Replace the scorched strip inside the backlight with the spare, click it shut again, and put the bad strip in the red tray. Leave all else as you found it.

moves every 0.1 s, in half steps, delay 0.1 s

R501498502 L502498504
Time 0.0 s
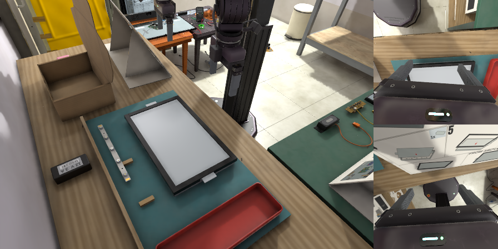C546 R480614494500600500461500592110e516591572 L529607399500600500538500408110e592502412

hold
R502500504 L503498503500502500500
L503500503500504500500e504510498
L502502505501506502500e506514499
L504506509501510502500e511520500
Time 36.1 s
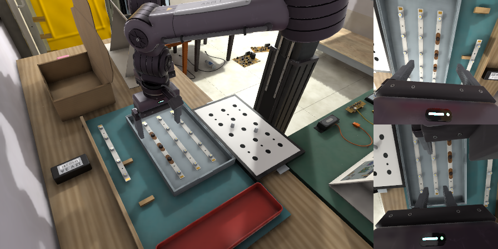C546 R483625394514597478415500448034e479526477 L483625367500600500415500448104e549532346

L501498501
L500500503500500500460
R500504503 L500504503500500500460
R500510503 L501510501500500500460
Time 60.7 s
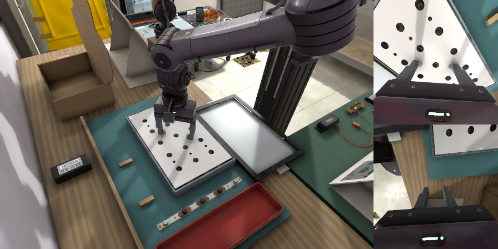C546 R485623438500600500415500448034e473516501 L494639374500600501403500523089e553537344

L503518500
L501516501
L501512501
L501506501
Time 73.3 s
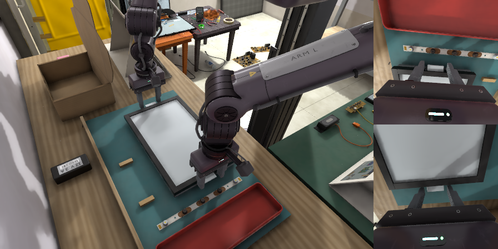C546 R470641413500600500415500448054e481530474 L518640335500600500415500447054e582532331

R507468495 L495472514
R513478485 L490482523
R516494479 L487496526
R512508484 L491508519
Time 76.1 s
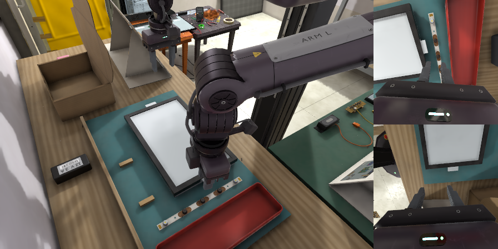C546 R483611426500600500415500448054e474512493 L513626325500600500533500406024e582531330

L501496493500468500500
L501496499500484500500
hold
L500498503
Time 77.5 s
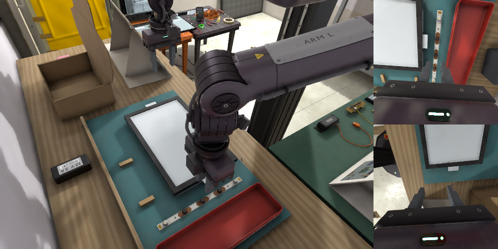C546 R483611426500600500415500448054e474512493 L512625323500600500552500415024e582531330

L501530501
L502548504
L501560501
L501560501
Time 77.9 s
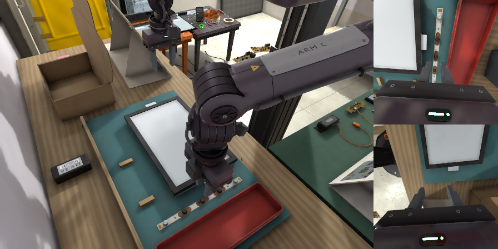C546 R483611426500600500415500448054e474512493 L512632323500600500552500415024e580534331

L500550503
L502538504
L503528503
L501516501
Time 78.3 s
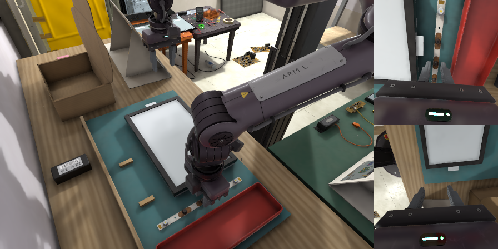C546 R483611426500600500415500448054e474512493 L512644323500600500552500415024e577539333

L502508504
hold
hold
L501498501
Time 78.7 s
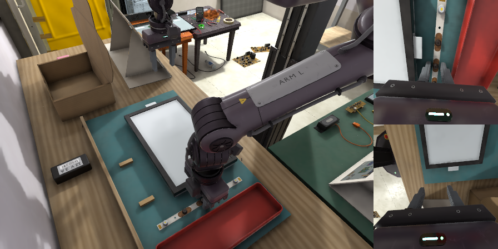C546 R483611426500600500415500448054e474512493 L512646323500600500552500415024e577541334

hold
L501498501500500500476
hold
hold
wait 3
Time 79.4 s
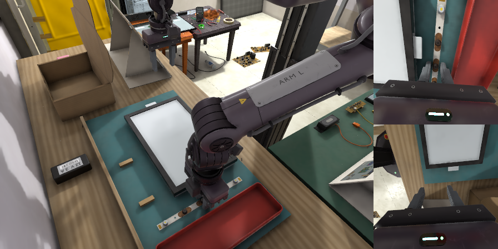C546 R483611426500600500415500448054e474512493 L512646323500600500552500415015e576541334

hold
L502486504
L503472503e497484494
L501454499
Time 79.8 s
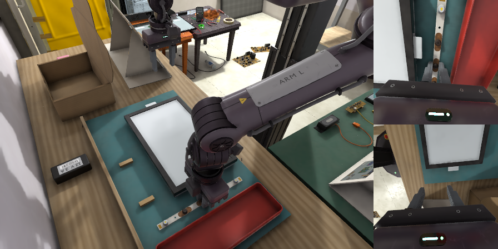C546 R483611426500600500415500448054e474512493 L512646323500600500552500414014e577540334

L505444494
L519450477
L531464458
L538482440
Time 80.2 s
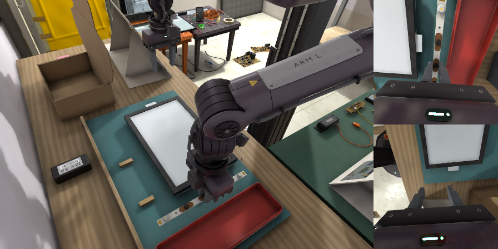C546 R483611426500600500415500448054e474512493 L514635320500600500552500415014e581535331

L544496434
L536506449
L523508466
L512504484
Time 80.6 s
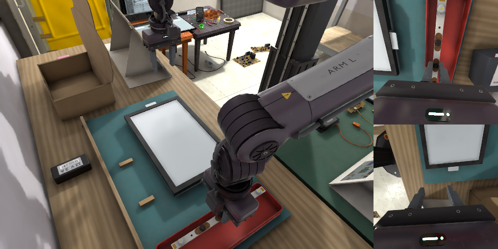C546 R483611426500600500415500448054e474512493 L522634307500600501552501415014e586533330

hold
hold
hold
L503508503499500501500
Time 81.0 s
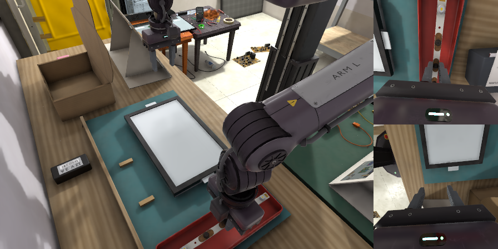C546 R483611426500600500415500448054e474512493 L524635304500600500552500415014e586533330

L501518501
L500528503499500501500
L500534503
L502530504
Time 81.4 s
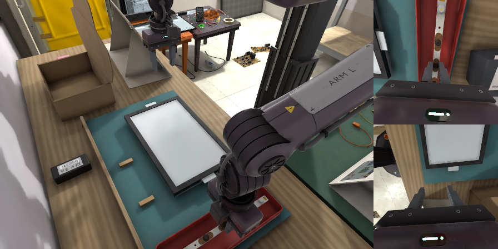C546 R483611426500600500415500448054e474512493 L524639304499600500552500415014e585535331

L502522504499500501500
L502512504
L503506503
hold
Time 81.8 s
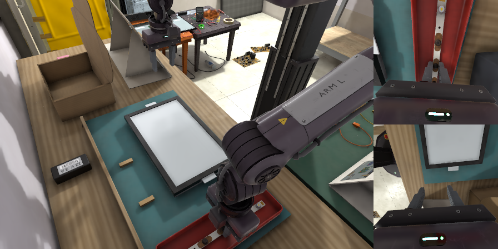C546 R483611426500600500415500448054e474512493 L524645305499600499552500415014e584538331

hold
L500498503
hold
L500498503499500501510
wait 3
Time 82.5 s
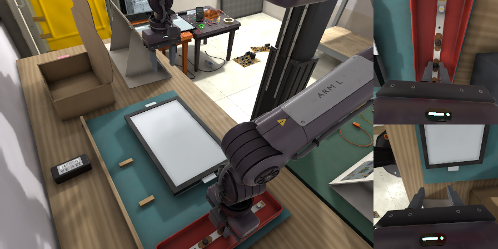C546 R483611426500600500415500448054e474512493 L524645304499600499552500414014e583538332

hold
hold
hold
L501488501
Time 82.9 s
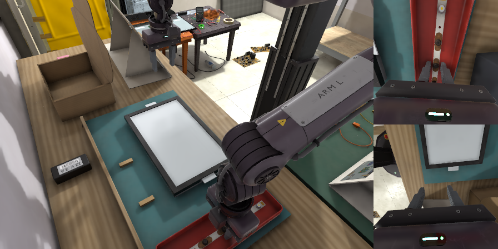C546 R483611426500600500415500448054e474512493 L524645304499600499552500415024e584538332

L501474501
L502458504
L503444506e508472491
L509432508
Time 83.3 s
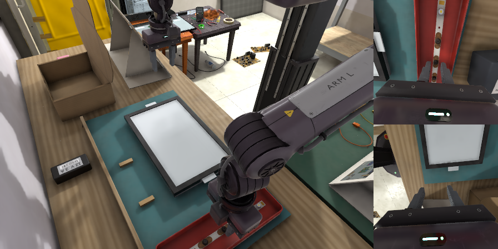C546 R483611426500600500415500448054e474512493 L524639305499600499552500415024e586536331

L519426512
L535426521
L547432529
L542446528
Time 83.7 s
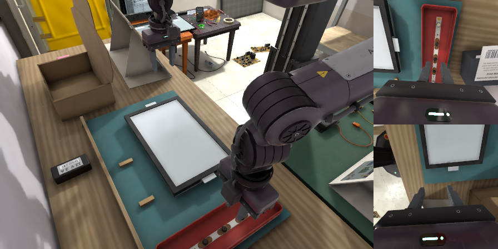C546 R483611426500600500415500448054e474512493 L529623308498600499552500415024e595528328

L528462520
L513480512
hold
hold
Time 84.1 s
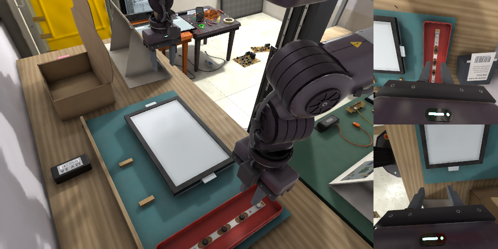C546 R483611426500600500415500448054e474512493 L535616311498600499552500415024e604524328

hold
hold
L503498503
hold
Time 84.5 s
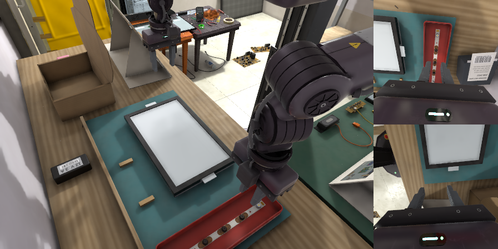C546 R483611426500600500415500448054e474512493 L534616311499600499552500415024e604524328

hold
R500500503
hold
hold
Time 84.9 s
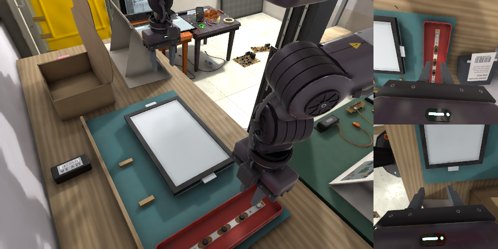C546 R483611426500600500415500448054e474512493 L535617311499600499552500415024e604524328

hold
hold
hold
hold
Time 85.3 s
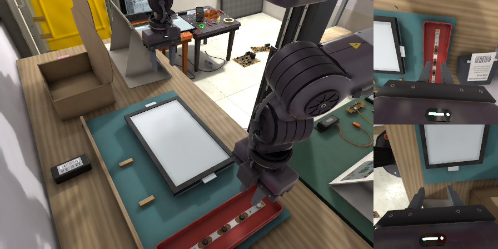C546 R483611426500600500415500448054e474512493 L535617311499600499552500415024e604524328

done
